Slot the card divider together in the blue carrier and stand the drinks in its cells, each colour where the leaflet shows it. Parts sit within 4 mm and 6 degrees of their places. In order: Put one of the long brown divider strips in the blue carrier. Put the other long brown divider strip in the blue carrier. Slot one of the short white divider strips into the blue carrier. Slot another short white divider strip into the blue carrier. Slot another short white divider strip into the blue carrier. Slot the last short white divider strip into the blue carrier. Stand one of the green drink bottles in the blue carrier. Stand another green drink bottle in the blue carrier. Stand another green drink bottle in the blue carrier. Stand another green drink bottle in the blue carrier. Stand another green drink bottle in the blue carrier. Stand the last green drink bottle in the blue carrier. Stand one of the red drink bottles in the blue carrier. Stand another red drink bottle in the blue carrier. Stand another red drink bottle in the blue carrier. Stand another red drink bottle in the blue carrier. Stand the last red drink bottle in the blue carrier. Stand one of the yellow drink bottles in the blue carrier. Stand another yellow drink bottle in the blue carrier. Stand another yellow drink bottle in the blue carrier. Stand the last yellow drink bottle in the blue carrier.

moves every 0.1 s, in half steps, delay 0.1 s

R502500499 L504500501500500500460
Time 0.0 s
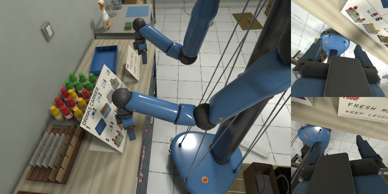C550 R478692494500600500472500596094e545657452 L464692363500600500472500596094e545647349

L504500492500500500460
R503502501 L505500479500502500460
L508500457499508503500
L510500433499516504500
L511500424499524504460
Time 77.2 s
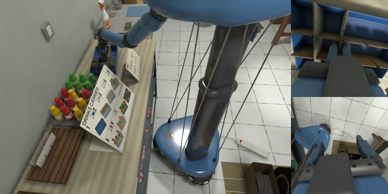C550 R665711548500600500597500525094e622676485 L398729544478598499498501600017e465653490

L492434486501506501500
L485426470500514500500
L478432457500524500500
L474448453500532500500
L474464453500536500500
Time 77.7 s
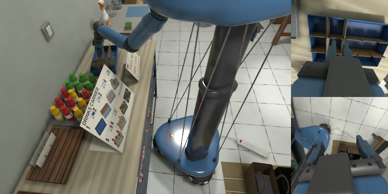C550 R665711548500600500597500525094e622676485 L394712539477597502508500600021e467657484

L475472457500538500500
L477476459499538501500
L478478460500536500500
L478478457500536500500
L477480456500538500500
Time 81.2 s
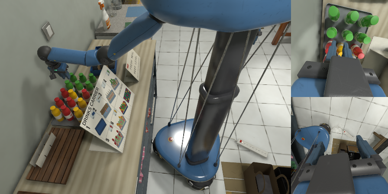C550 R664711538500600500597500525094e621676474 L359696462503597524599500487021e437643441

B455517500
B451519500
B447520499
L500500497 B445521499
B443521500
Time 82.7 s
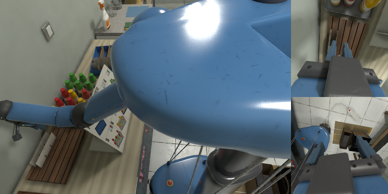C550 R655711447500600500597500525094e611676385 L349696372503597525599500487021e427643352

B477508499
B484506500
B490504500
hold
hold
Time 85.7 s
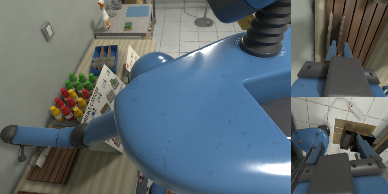C550 R654731436500600500597500525094e610696373 L346723362504597524599500486021e423660340

L500524500
L500510500
hold
hold
hold
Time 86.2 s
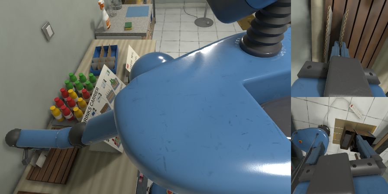C550 R654731436500600500597500525094e610696373 L346729362504597524599500486007e422659340

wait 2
R500496500 L500496500
R500484500e500484500 L500484500e501486499
R500466500e500466500 L500468500e501470499
R500454500e500458500 L501454499e503462500
R501450499e501458501 L501448499e504464499
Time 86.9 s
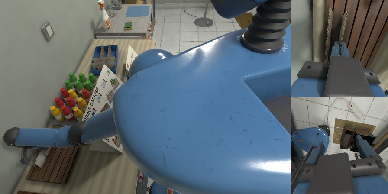C550 R654727436500600500597500525094e610693373 L346725362504597524599500486007e422655340

R501456499e501460501 L501456499e501462499
R500462500e500460500 L500462500e500460500
R500464500e499460499 L500462500e500460500
R500462500e499460499 L500462500e500460500
R500470500e497460497 L500470500e500458500
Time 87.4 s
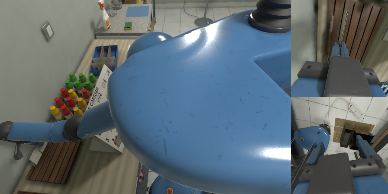C550 R654715436500600500597500525094e610681373 L346713362504597524599500486007e423645340

R500484500e497472497 L500484500e497470500
hold
hold
hold
hold
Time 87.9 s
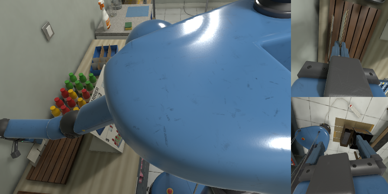C550 R654711435500600500597500525094e610676373 L346709362504597524599500486007e422639340

L506492511
L514484526
L528472546
L536460566
L541452577500498500500
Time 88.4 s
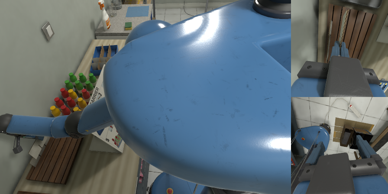C550 R653711435500600500597500525094e610676373 L349706368503597524599500486007e426643343

L541448577501494499500
L535458561503482500500
L523470544504470499500
L515480533504464499500
L512482527503464500500
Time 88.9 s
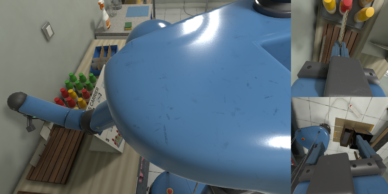C550 R654711436500600500597500525094e610676373 L359694385500597526600500500007e435651350

L512484527503464500500
L512484527503464500500
L514486526503464500500
L514486526503464500500
L512486527503464500500
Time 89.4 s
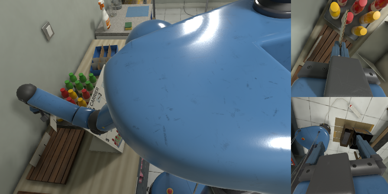C550 R654711436500600500597500525094e610676373 L362690393490596527594500534007e440655352

L512488527501464501500
L514490526501464501500
L515492527501464501500
L514492528503464503500
L514492528503464503500
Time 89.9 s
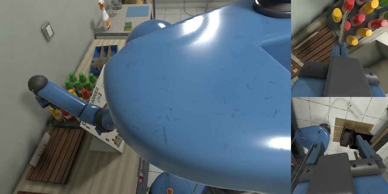C550 R654711436500600500597500525094e610676373 L366687400480595523577500564007e446658356

L515496527501464501500
L517498529501464501500
L518500533501464501500
L519504537501466501500
L519506534501478501500
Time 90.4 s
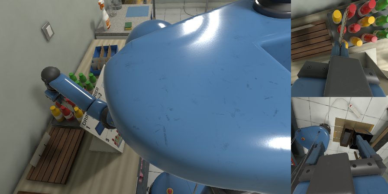C550 R654711436500600500597500525094e610676373 L370686409471594516550500587007e451660361

L515506527501490501500
L508504514
hold
hold
hold
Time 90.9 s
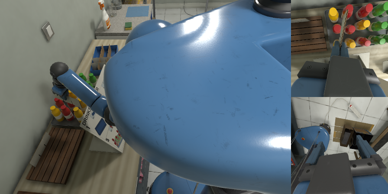C550 R654711436500600500597500525094e610676373 L373687415469594514540500592007e453660364

B501500500
B503499500
B506498500
B509496500
L500500503 B512495500
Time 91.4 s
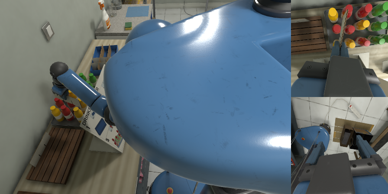C550 R654711437500600500597500525094e610676374 L373687415469594514540500591007e453660365

B514495500
B517494500
B520493500
B522492500
B524491500
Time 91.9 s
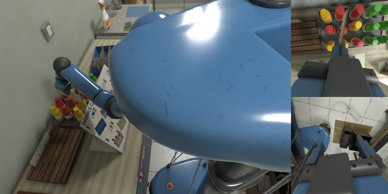C550 R655711446500600500597500525094e611676383 L374687425469594514540500591007e454660374

B526490500
B529489500
B531489500
B533488500
B534487501
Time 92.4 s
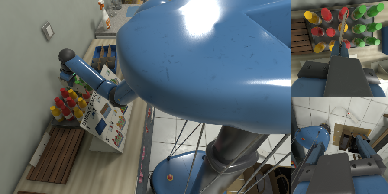C550 R656711462500600500597500525094e613676399 L376687441469594514540500591007e456660390

B535487501
B536487500
B538486500
B539486500
B540485500
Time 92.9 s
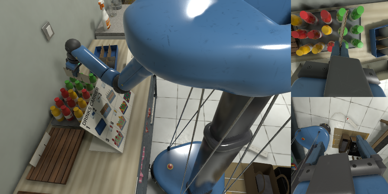C550 R658711483500600500597500525094e615676420 L378687461469594514540500592007e458660411

B540485500
B540485500
B540486500
B540485500
B539485501
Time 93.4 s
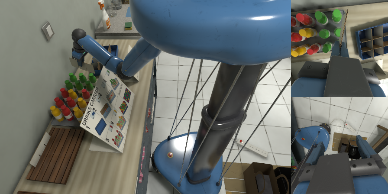C550 R661711507500600500597500525094e617676444 L380687485469594514540500592007e460660434

B538486501
B538487500
B537486500
B536486500
B534487500
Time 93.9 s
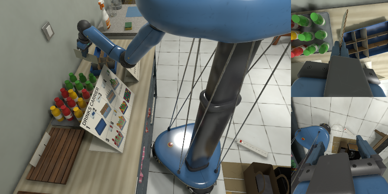C550 R663711529500600500597500525094e619676466 L383687507469594514540500592007e462660457

B533488500
B531489500
B529490500
B526490500
B524491500
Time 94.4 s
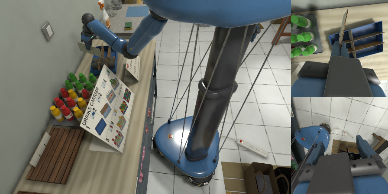C550 R665711548500600500597500525094e621676485 L384687526469594514540500592007e464660475

B522492500
B520493500
B517493500
B514495500
B512496500
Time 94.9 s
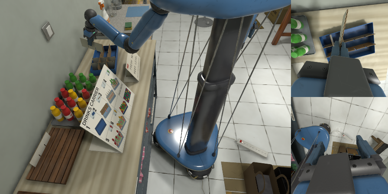C550 R666711561500600500597500525094e623676498 L386687539469594514540500592007e466660488

B509497500
B506498500
hold
hold
hold
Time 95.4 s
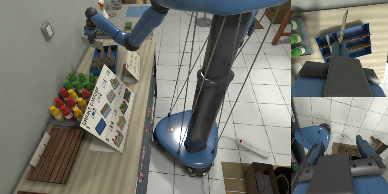C550 R666711565500600500597500525094e623676502 L386687543469594514540500592007e466660492

hold
hold
hold
L508502511500498500500
L517506523500492500500
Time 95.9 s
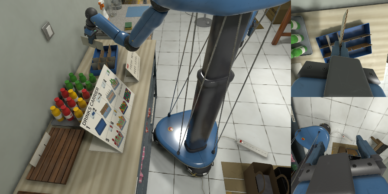C550 R666711565500600500597500525094e623676502 L386687543469594514540500592007e466660492

L524518533501480501500
L528530540500470503500
L528540540500464503500
L525546537500464503500
L524552533500466503500
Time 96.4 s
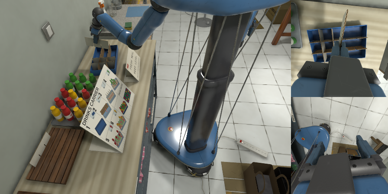C550 R666711565500600500597500525094e623676502 L392693552465594507520500598007e470661497

L522552531501470501500
L517544523501480501500
L511532514
L507516507
L503504503
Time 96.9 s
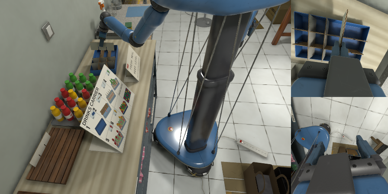C550 R666711565500600500597500525094e623676502 L397706559463593499498500600007e473660501

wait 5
L499498499
hold
hold
hold
L501522499
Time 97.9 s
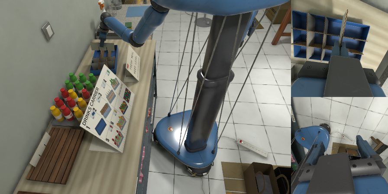C550 R666711565500600500597500525094e623676502 L397707559463593499498500600007e473660501

L501542499499500499500
L507546499
L508536500
L507530499500500492500
L501526499502500484500
